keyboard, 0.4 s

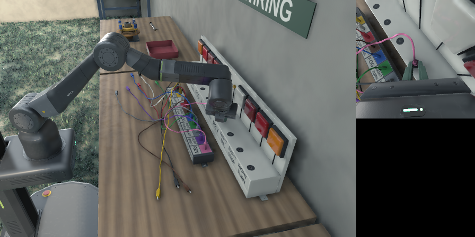R 178 635 899, 18 81 55, 95 -1 -30, 13. Base. Camera 1520, 0 58 82, 100 0 0

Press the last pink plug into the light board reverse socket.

> z12
